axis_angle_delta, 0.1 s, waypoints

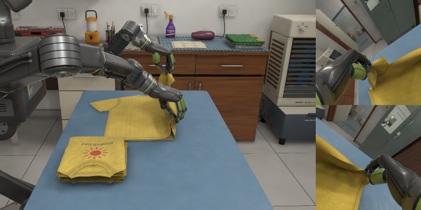R 596 -131 73, 23 0 -97, 97 0 23, 0, tips 18 48 121, 22 60 126, 5 56 125, -12 52 122, -27 54 109. L 588 155 149, 23 0 -97, -97 1 -23, 0, tips 17 -48 120, 22 -60 125, 5 -55 123, -12 -54 122, -28 -55 109. Base. Camera 475 -1120 517, 6 93 -37, 100 -6 2

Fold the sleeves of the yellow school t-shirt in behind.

right position: 1.4 0.1 -0.7; rotation: 0.02 -1.00 0.00 0.6; thumb: 0.1 1.9 -1.0; index: -0.2 -2.0 -0.8; middle: 0.0 -0.7 -0.4; ring: 0.0 0.0 0.0; little: 0.0 0.0 0.0
left position: 2.2 0.0 -0.5; rotation: 0.33 0.94 0.03 1.0; thumb: 0.2 -1.9 -1.0; index: -0.1 1.8 -0.7; middle: 0.0 0.5 -0.2; ring: 0.0 0.0 0.0; little: 0.0 0.0 0.0
base: 0.0 0.0 0.0
